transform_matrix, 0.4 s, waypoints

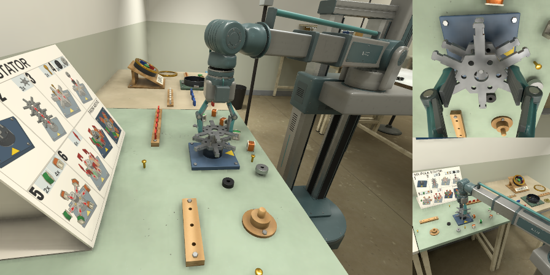R 344 -679 942, 0 0 -100, 0 100 0, 68. Camera 885 -799 1204, -87 16 -47, 14 99 7
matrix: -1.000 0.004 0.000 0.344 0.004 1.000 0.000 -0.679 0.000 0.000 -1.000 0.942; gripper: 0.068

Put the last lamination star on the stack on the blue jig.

matrix: -1.000 0.004 -0.001 0.344 0.004 1.000 0.000 -0.679 0.001 0.000 -1.000 0.938; gripper: 0.059
